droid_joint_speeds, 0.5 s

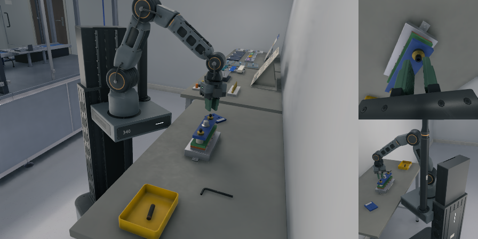R joints -35 15 111 0 53 -127, 397 237 147, 1 1 -100, 30 95 1, 19. Torso joints 500. Base. Camera 1076 -477 520, -71 57 -41, 60 79 6

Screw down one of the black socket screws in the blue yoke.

[0.00, 0.10, 0.05, 0.00, -0.15, 0.00, 0.80, 0.000, 0.000, 0.000, 0.000]
